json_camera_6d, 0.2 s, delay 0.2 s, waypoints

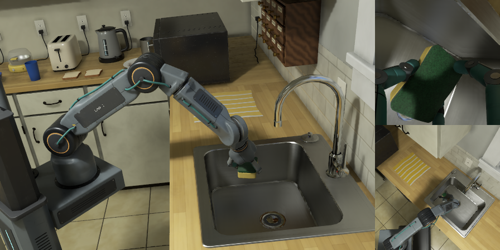R 222 140 1399, 33 49 81, 93 -31 -19, 57, tips 0 -37 147, 30 17 147, -32 21 147. Camera 1693, -10 -88 -46
{"arm": {"position": [0.222, 0.140, 1.399], "rotation": [-0.155, -0.816, 0.557, 0.931, -0.310, -0.195], "gripper": 0.057, "thumb": [0.000, -0.037, 0.147], "index": [0.030, 0.017, 0.147], "middle": [-0.032, 0.021, 0.147]}}

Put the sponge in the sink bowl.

{"arm": {"position": [0.232, 0.229, 1.442], "rotation": [-0.153, -0.814, 0.560, 0.930, -0.311, -0.197], "gripper": 0.042, "thumb": [0.000, -0.034, 0.147], "index": [0.030, 0.017, 0.147], "middle": [-0.029, 0.017, 0.147]}}
